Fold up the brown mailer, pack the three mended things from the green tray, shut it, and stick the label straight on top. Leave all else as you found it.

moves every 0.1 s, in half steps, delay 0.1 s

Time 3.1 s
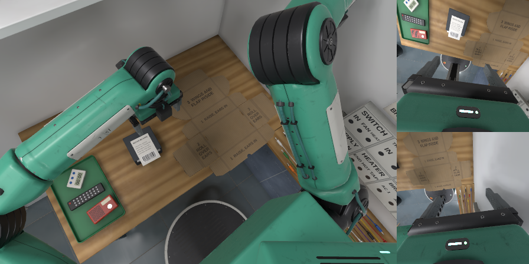C569 R593635377500600500577500563110e536561304 L482646312500600500577500563110e421603244

R500460498e498464504 L500460498e500464502
R500462496e496464504 L500462498e500464502
R502458496e498462504 L500460496e498462500
R500456496e498462504 L500456496e500462500
R500454496e498462502 L502456496e500462502
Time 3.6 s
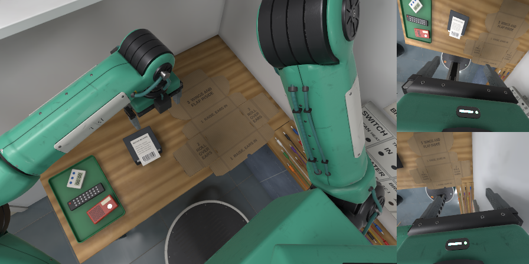C569 R593624377500600500577500563110e536550304 L482636312500600500577500563110e420592244

R500456496e498462502 L502456496e500462502
R502458498e498462504 L500458496e500462502
R500458498e498462504 L500458496e500462500
R500456496e498462502 L500458498e500462502
R500456496e496464502 L500458498e500462502
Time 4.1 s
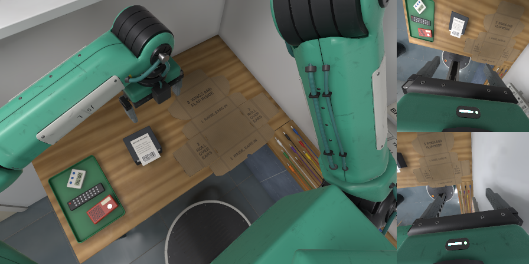C569 R593613378500600500577500563110e537539304 L482624312500600500577500563110e420581244

R502458496e496464504 L500458496e500462502
R500458496e498462504 L502458496e500462500
R500456496e498462502 L502456496e500462502
R500458496e498462504 L500458496e500462502
R502462496e498462506 L500464496e498464500
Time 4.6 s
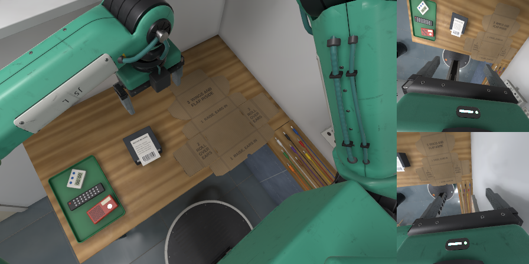C569 R593601377500600500577500563110e536528304 L482613312500600500577500563110e421570244

R500470496e498466506 L500470496e498468502
R500476498e496476506 L500476496e498476502
R500482498e496486504 L500482498e500486502
L500490498
R500494496
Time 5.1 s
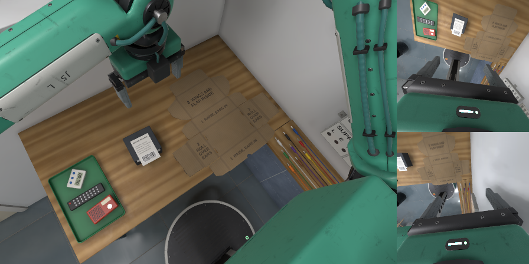C569 R593595378500600500577500563110e536521305 L482607312500600500577500563110e420564244

hold
hold
hold
R498544500503474488496 L510510495504478478496
R496594502504450476491e463534509 L518522495508456453491
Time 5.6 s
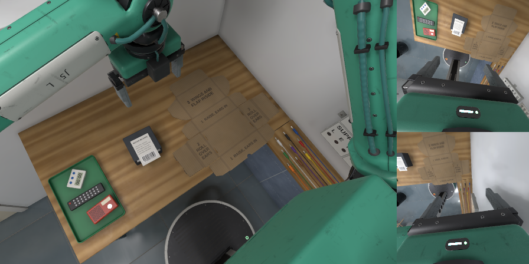C569 R593596378501600501576499565110e535523305 L483607312501600501576498565109e418566243

R490614501498438470500e459544513 L514526497505448443500
R488608499493434468496e459548515 L510524501499448444496
R496602494487432469500e461552517 L514522501495448444500
R503596492483434469496e465550519 L518516501491448445496
R507588491479434470500e469550519 L520512498487450443500
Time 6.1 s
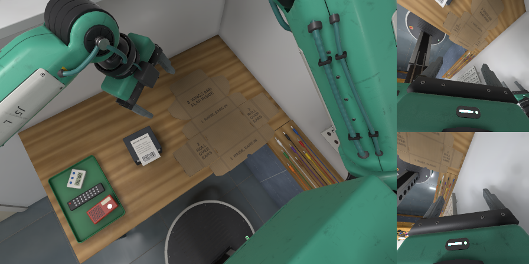C569 R591626378528596503523490597093e525535309 L486614313547587514528470591093e406586230

R507580493478434472495e472552520 L518508499485452443495
R506576496476436474500e474554520 L514508499481454443500
R504572498474436474496 L510506501477456444496
R504568502472436476500 L508506503475456444500
R504566504470436476496 L510504503473458442496
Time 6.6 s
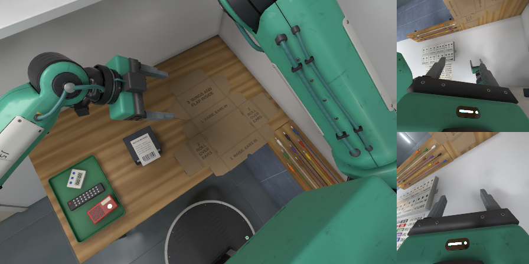C569 R592648378550587506463515592084e519548314 L490617314577557530472487595084e400604218

R504564506470436476500 L510504503471462442500e495558460
R501560510470436478495 L508504505469464442495
R499560514468436479500 L505506510467464442500
R497560516468436479496 L503508510465464443496
R493560519468436479500 L501512514465466443500
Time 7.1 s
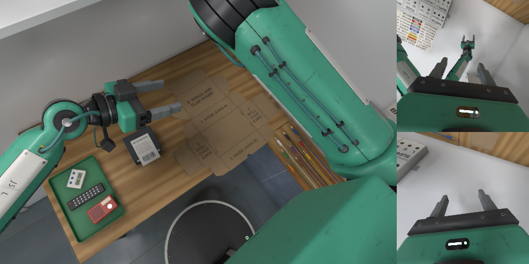C569 R592666381561577515426549546071e514562318 L491619316585523548447537576071e400619208

R492558523468436480496 L499516516465468443496
R488558525468434480500 L496522520463468443500
R484558527470434480495 L494528523461468443495
R480560530470434480500 L492536525459468443500
R475558532470434482496 L490544525459468445496
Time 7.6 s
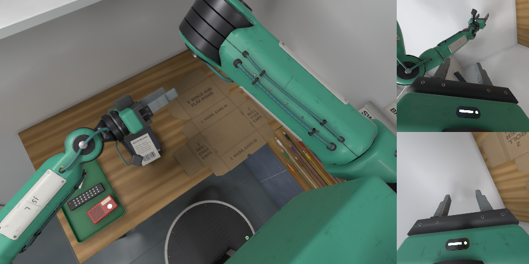C569 R588682388562572532430568481062e511578321 L490625321572500569463584539062e403631204

R471558534472434482500 L488552527458468447500
R467558535472434482495 L488562527456466449495
R461558535474432482500 L488572527456464451500
R457556536477432484497 L490580525454464452497
R452556532477432484500 L490588523452464454500
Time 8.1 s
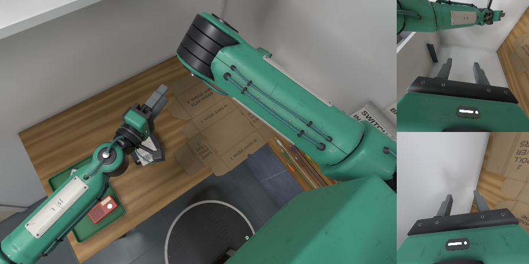C569 R578699398549573548472566430050e511592322 L486642329547503588505600494050e407638206

R448554530477430484500 L490594521452462456500
R444554529479430484500 L491598517452462458500
R442552527479430486500 L493600513450460458500
R438550523481430486500 L493600509451458460500
R436546521483428485500 L495600506451456462500
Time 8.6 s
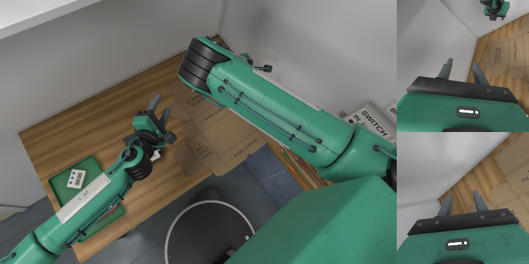C569 R563714406526578557533549419050e512604322 L483669335519531593552577464050e414647213

R431544516483428487500 L496596502453454464500
R433540511483428487500 L494588500455452466500e543534539
R434538505483428487500 L494578500457448465500e545530540
R434534501483428487500 L494572498457446465500
R435530495483428489500 L494564496459446467500
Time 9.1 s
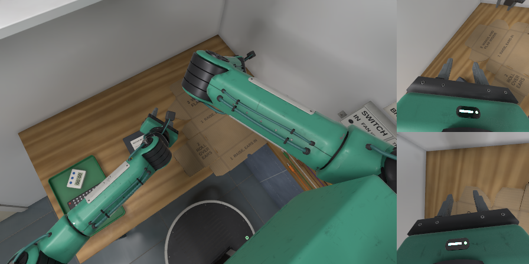C569 R544726410498586552584529454050e514614323 L481694336497565576589536472050e427657222

R439526491483428489500 L493556493461444467500
R445524484483430487500 L493546493463442467500
R450518482485430485500 L491540493465440469500
R458514475483428485500 L491534491468440471500e547514532
R464510475481428486500 L493530487468440471500e543510531
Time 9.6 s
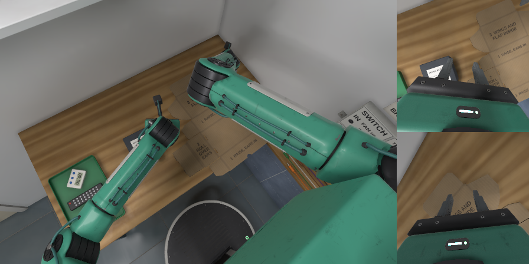C569 R529733407482594530598514515050e517621323 L479708335489589544598503518050e441664230

R474506472479430484500 L495526484468440471500e542512527
R482500471478432480500 L498526480468438471500e542512525
R494494472478434478500 L498524478468438471500
R502490474478438478500 L500522476470444472500
R503490484487462485500 L503514482481466484500
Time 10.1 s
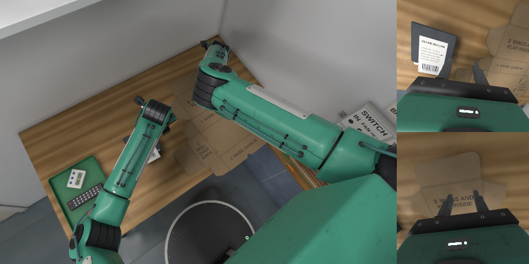C569 R524734400491600499571507570050e519626324 L477716331501599511571492570050e451667235

R501494492 L501502492494488495500
hold
hold
hold
R500498498500500500500
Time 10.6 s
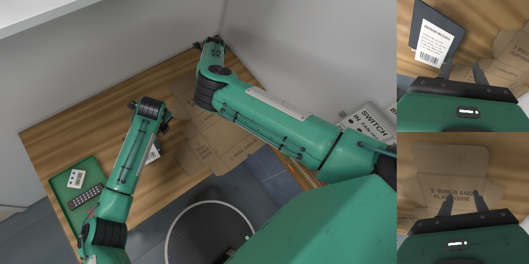C569 R524733399496600495563507577050e519626324 L478717329505600505563493577050e452668235

hold
L500496496
L500496496
hold
hold
hold
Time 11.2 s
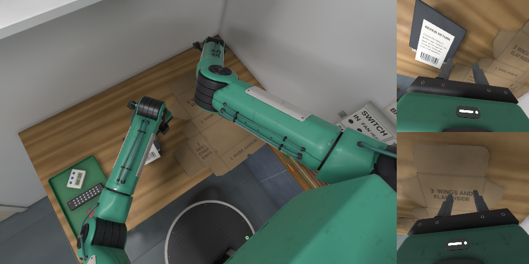C569 R524733399496600494563507577050e520626324 L478717329505600505563493577050e452668235

Re505530490
R502496498e506554475
Re508558473
R500496498e512554477
Re518554478
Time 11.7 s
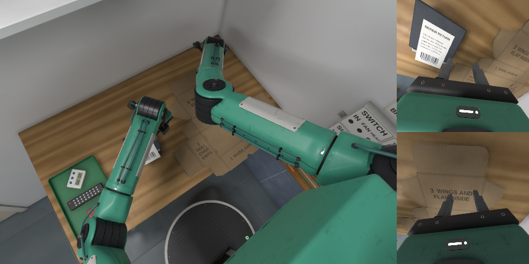C569 R524733399496600494563507577050e520637318 L478717329505600505563493577050e452668235

R500498498e522554480
R500498498502500502500e525552484
Re529550488
R500496500e535548491
Re538548495
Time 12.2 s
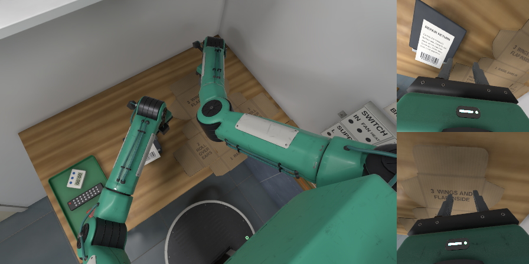C569 R524733399496600495563507577050e526651312 L478717329505600505563493577050e452667235

Re540546497
Re542542499
R502496500e546540502
R500496498e548536504
R500496498e551532508
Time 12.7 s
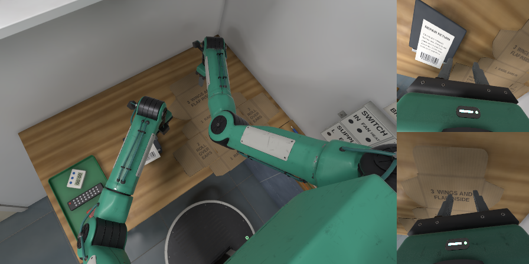C569 R524733399496600495563507577050e537663310 L478717329505600505563493577050e452668235

Re553528510
R500498498500500502500e553526514
Re553522516
R500496498e556518518
R500496498e543510517
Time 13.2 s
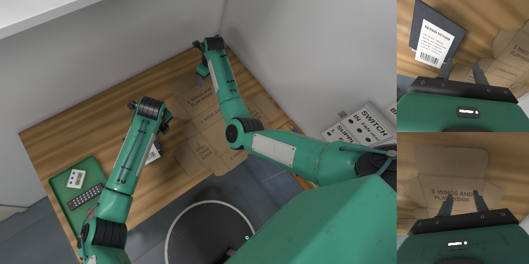C569 R524733399496600494563507577050e552671312 L478717329505600505563493577050e452668235

Re521502512
hold
hold
B500500498
B500502487
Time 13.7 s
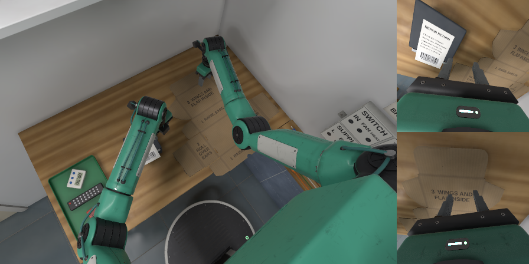C569 R524733399496600494563507577050e555671313 L478717329505600505563493577050e452668236

B500504469
B499505453
B499506444
B499507443
B500506449
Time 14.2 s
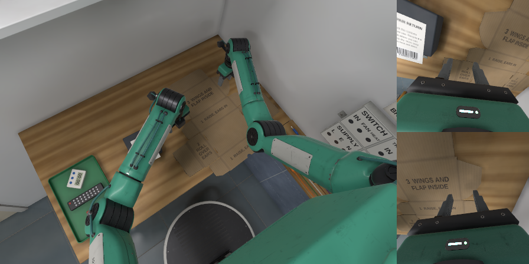C569 R555733399495600495575507565050e570671309 L498717338506600505575493565050e456668250

B500504463
B500502482
hold
L498498496500500500500
hold
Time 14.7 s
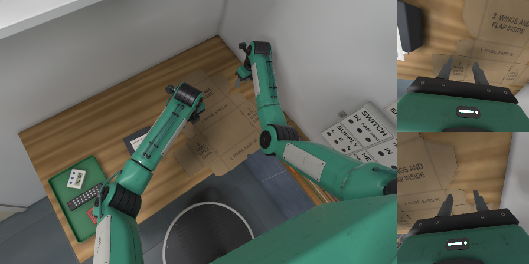C569 R567733398494600496580507560050e576671307 L505717341506600504580493560050e458668256

hold
hold
R502496496
R507494493502502500500e520506500
R513494487504502500500e546518492
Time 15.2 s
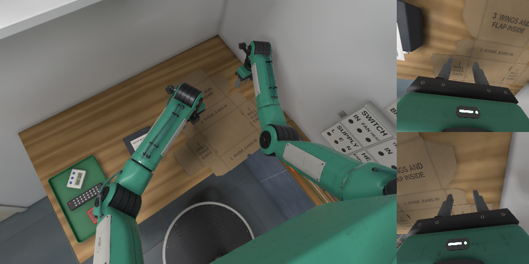C569 R568733398495600496580507560050e578672306 L505717341506600504580493560050e458668256

R514496477e563524485
R507500465e567524483
R499504458498498502500e561520481
R493506460e545512486
R494504476498498500500e522504496
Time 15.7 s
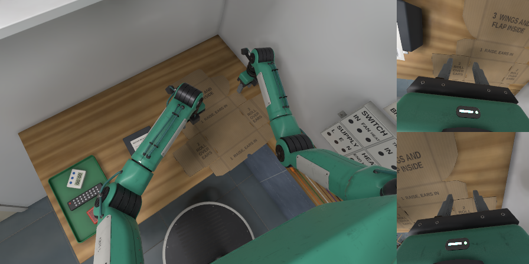C569 R569734389494600497580506560050e594679300 L506717341506600504580493560050e458668256

hold
hold
hold
R500496496
R499518492 L500516496
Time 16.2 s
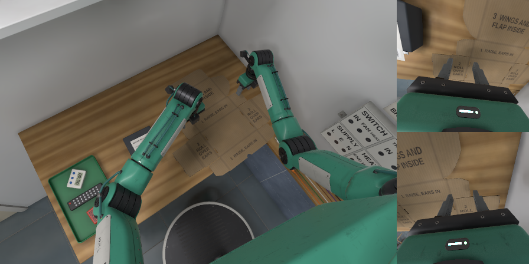C569 R569734389495600496579507560050e594679300 L505717341506600504580493560050e458668256

R501558488 L498548496
R501574488500500502500 L498572498
R499558492 L498578498
R500534496500500500500 L500578498
L500576498
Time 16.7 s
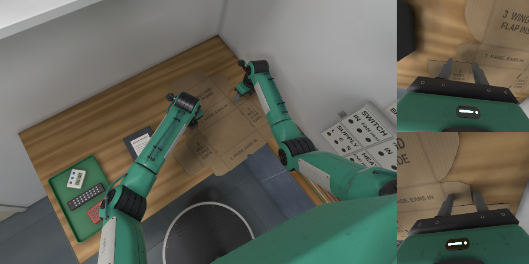C569 R569747387494600496580507560049e594679299 L505734341506600504580493560050e463671254

L498570500
L500554502
L502532502
L500514500
hold
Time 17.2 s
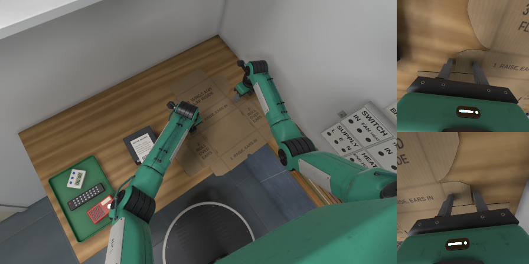C569 R569747387495600496580506560050e594679299 L505746341505600504580493560050e468671255

hold
R491506489 L506504505
R483500483 L515502511
R483494485 L515494511
R491486491 L511486507
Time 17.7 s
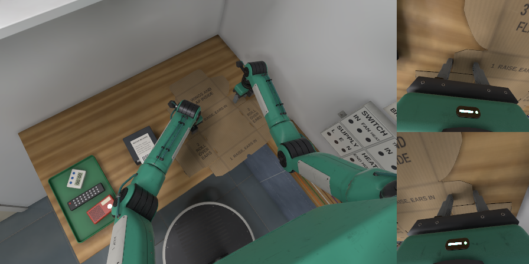C569 R568747386496600496579506560051e593680298 L506746342504600503579495561051e469671256

R491472491496500504500 L510472505506500496500e488494503
R487462485496500506500 L514460505505500494500
R483460483496500506500 L517456507505500494500
R480466482495500506500 L519460509505500492500
R481474484495500506500 L519468509505502492500
